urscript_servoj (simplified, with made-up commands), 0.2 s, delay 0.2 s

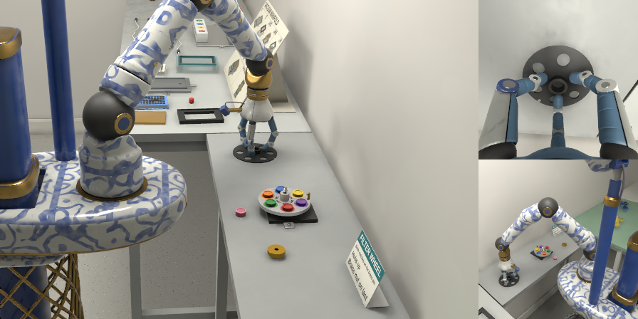R joints -39 39 1 99 -2 43 -25, 432 308 18, 0 -1 -100, 40 92 -1, 41, tips 0 -29 147, 25 14 146, -25 14 146. Torso joints 543. Base. Camera 161 -1380 817, 12 89 -44, 99 -12 4
servoj([-0.6748, 0.6766, 0.0258, 1.7216, -0.0319, 0.7514, -0.4413])
rq_move(181)
set_thumb([0.000, -0.029, 0.147])
set_index([0.025, 0.014, 0.146])
set_middle([-0.025, 0.014, 0.146])
set_torso([0.543])
set_base([0.000, 0.000, 0.0000])

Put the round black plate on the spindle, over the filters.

rq_move(207)
set_thumb([0.000, -0.020, 0.147])
set_index([0.019, 0.011, 0.146])
set_middle([-0.018, 0.011, 0.146])
set_base([0.000, 0.000, -0.0001])
